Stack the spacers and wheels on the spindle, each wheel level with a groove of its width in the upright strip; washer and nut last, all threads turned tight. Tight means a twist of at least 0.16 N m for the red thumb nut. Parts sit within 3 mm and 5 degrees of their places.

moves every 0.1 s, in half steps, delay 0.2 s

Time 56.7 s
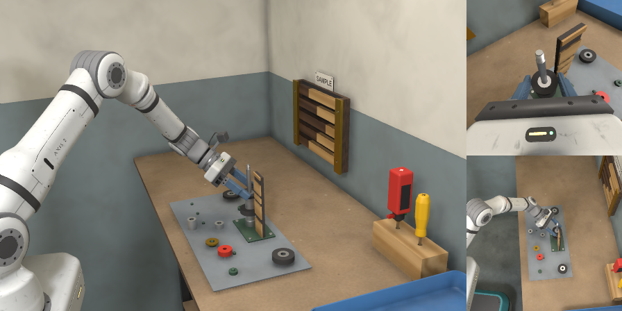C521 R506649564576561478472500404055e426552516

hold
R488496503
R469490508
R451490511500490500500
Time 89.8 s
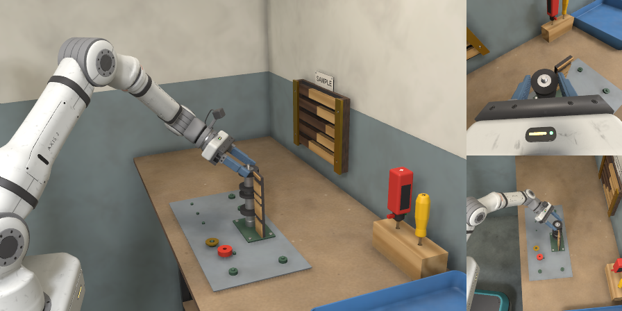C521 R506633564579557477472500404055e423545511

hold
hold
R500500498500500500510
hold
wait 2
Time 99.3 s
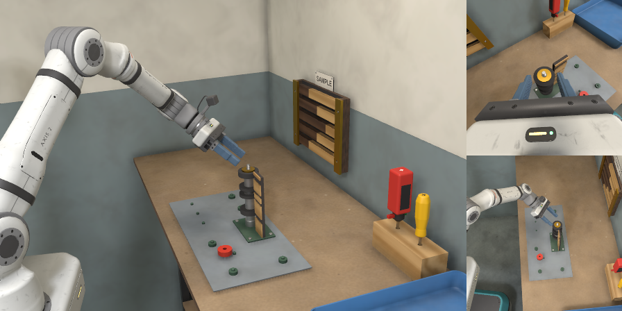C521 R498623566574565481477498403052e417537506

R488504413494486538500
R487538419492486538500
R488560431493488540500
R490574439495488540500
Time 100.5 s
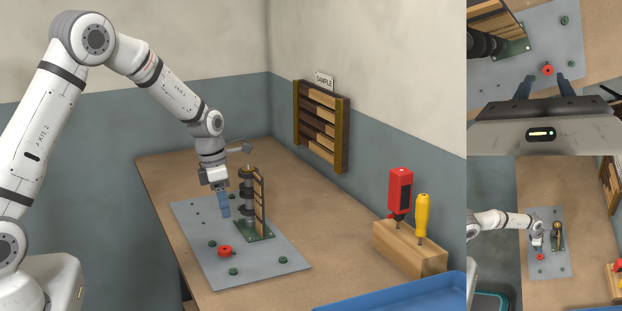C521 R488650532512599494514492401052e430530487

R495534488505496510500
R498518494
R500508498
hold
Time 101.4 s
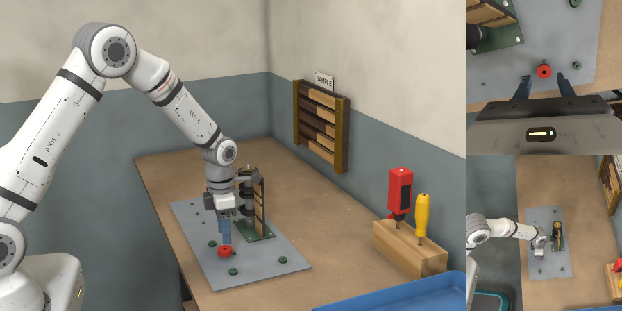C521 R487662528500600500520500402052e438536488

hold
R500516500500494500500
R498534500500488500500
R498546500500488500500
R498542500500492500500
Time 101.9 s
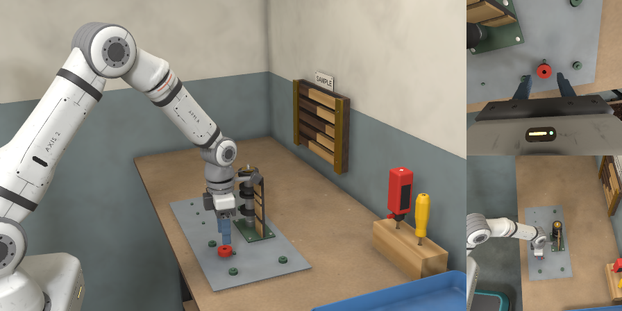C521 R487663528500600500521500402052e438536488

R498532500
R500522500
R500512500
hold
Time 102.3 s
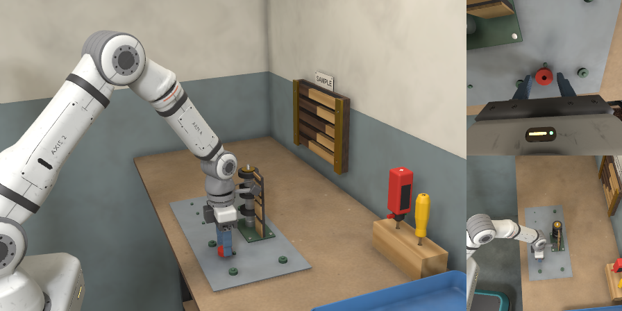C521 R487672528500600500527500404052e441540491

hold
hold
R500498500500500500460
R500498500500500500460
R500500500500500500460
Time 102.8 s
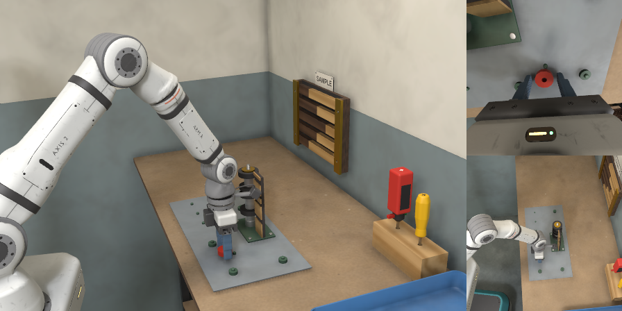C521 R487673528500600500527500404052e442541491

R500500500500500500460
R500500500500500500490
R500500500500500500490
R500488500500500500490
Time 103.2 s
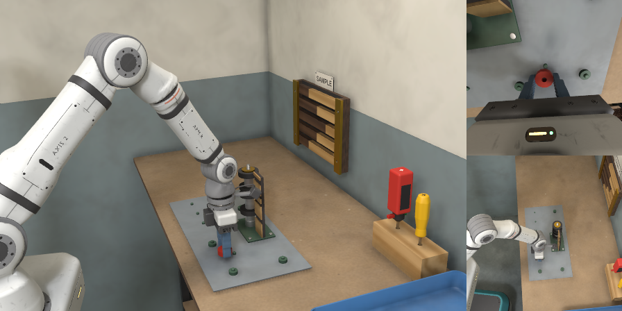C521 R487673528500600500527500404035e442541491

R500468500
R497442508
R493418522500498500500
R492406538
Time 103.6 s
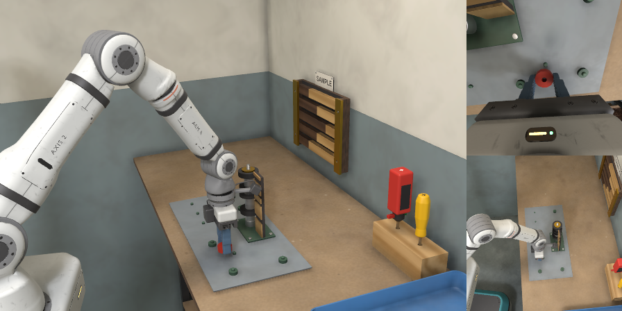C521 R487669528500600500527500404035e441540491

R493404548
R502406554500498502500
R510408561
R522412564500496500500
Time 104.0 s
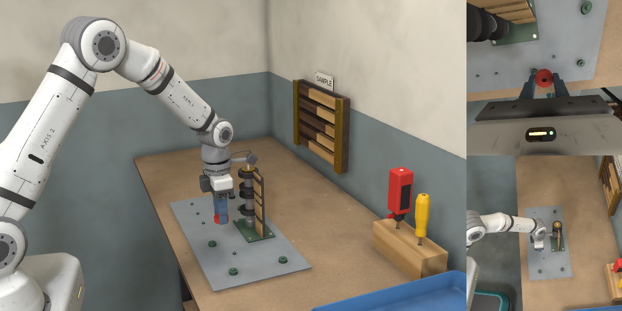C521 R485651536500600500528500404035e433533488

R530416564
R538424565
R542436561502498500500
R541450555
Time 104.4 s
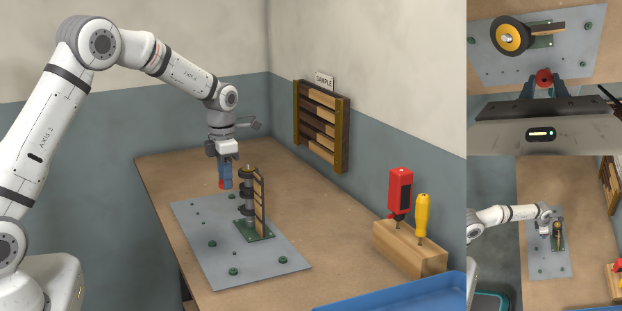C521 R490633549500600499530499405035e431532489

R537464549
R527478540500500500500
R518492529
R509498517
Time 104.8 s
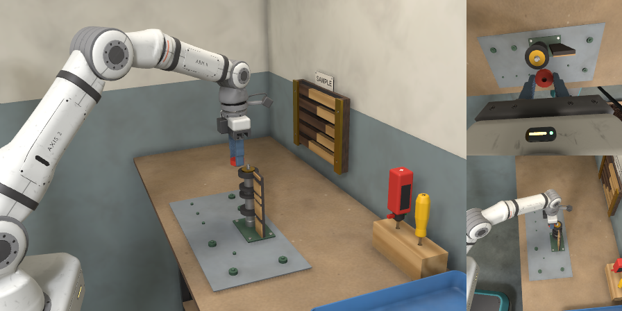C521 R498623560500600500531500405035e435538495

R504500506
hold
hold
R500500500
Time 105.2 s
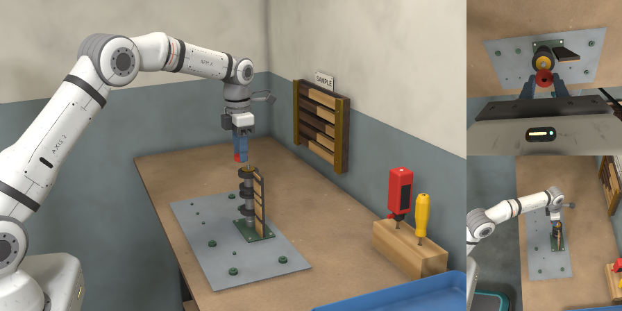C521 R500623563500600500531500405035e437542498

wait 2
R510504503
R520506507
R524510508
R520508507
R510508503
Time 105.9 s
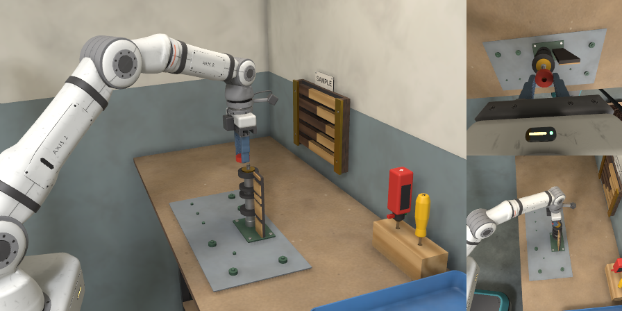C521 R502624563500600500531500405035e438544498

R504508502
R502510500
R500508500
R500508500
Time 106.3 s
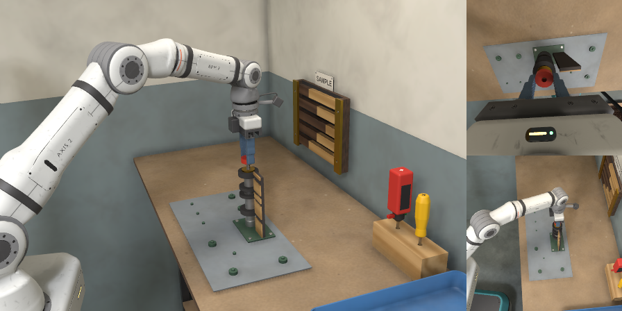C521 R504626564500600500531500405035e440547500

R500508500
hold
hold
R500502500500544500500
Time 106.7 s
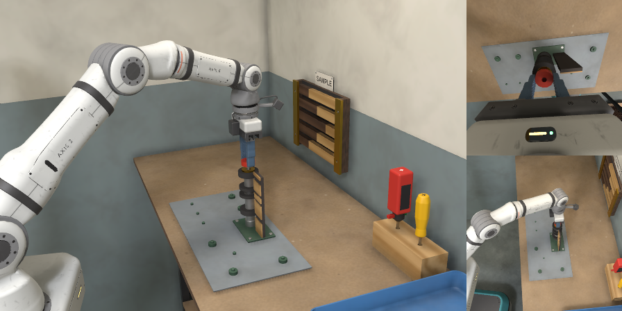C521 R504627564500600500531500405035e441547500

R500502500500588500500
R500502500500612500500
R502502500500614500500
R502502500500616500500
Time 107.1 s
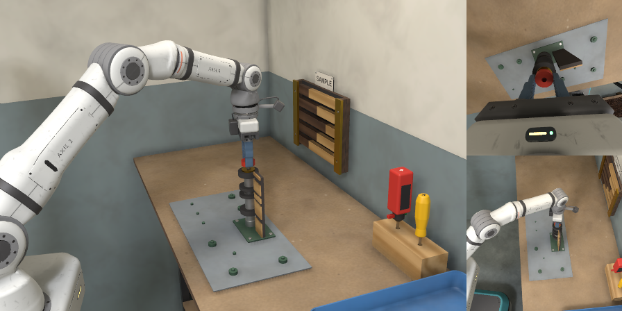C521 R504627564500600500503500400035e441547500

R502502500500616500500
R502502500500616500500
R502502500500614500500
R502502500500614500500
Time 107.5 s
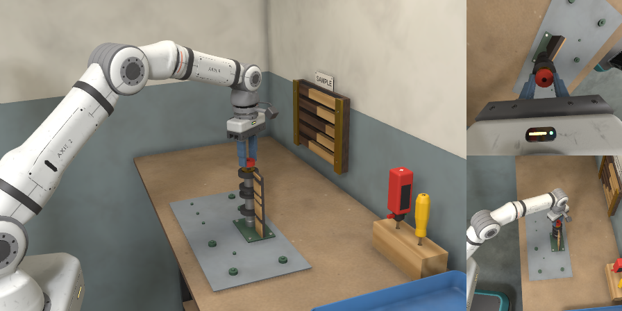C521 R504627564500600500439500421035e441547500

R502502500500614500500
R502502500500616500500
R502502500500616500500
R502502500500614500500
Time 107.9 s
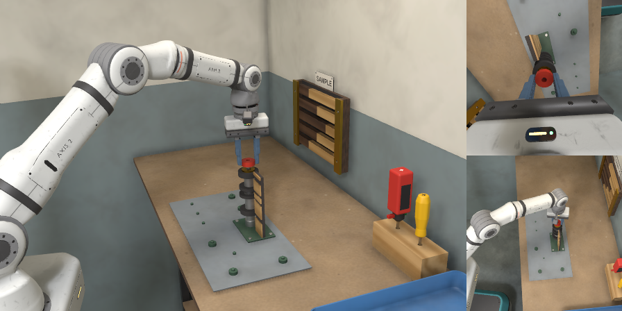C521 R505627565500600500400500498035e441547500

R502502500500614500500
R502502500500614500500
R502502500500614500500
R502502500500614500500
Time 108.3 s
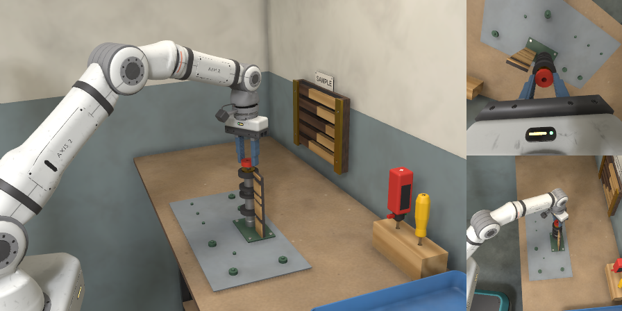C521 R505627564501600500429500570035e441547500

R502502500500614500500
R500502500502614500500
R500502500502614500500
R500502500500614500500
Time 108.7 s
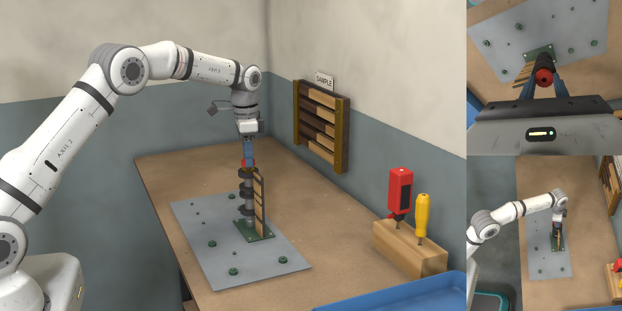C521 R505627564500600499500501600035e441547500

R500502500500614500500
R500502500502614500500
R500502500502614500500
R500502500500614500500
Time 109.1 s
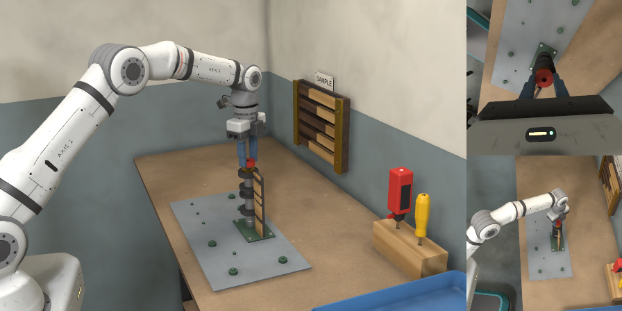C521 R505628564500600499571500570035e441547500

R500502500500614500500
R500502500500614500500
R500502500500608500500
R500502500500570500500
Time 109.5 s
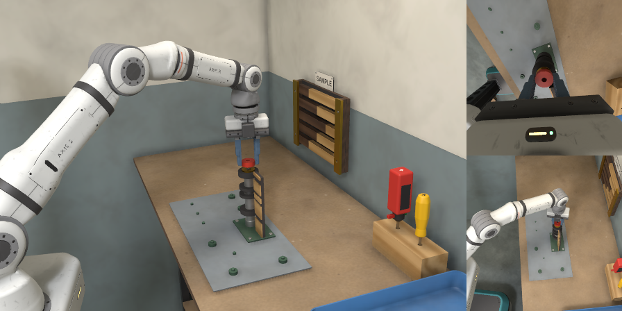C521 R505628564500600500600500498035e441547500

R500502500500530500500
hold
hold
R500502500500498500510
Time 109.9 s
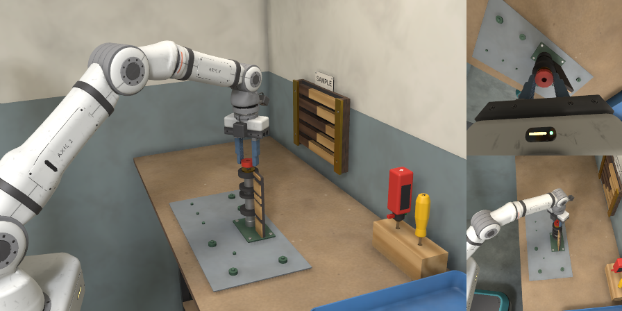C521 R505628564500600500586500449035e441547500

R500502500500498500509
hold
hold
R500498500500492500500
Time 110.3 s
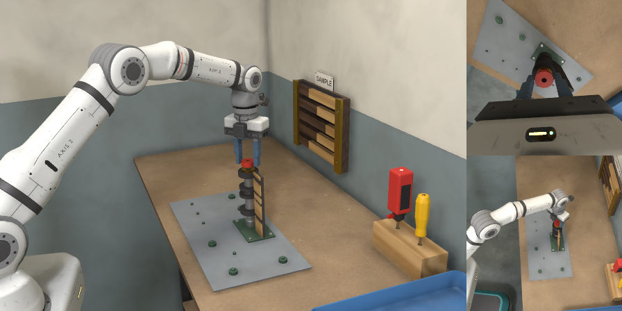C521 R505628564500600500586500449045e441547500

R500500500500454500500
R500500500500412500500
R500500500500388500500
R500498500500382500500
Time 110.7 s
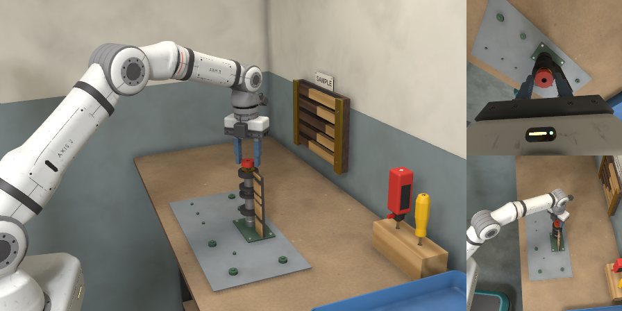C521 R505628564500600500591500459044e441547500

R500500500500382500500
R500500500500382500500
R500500500500382500500
R500498500500382500500
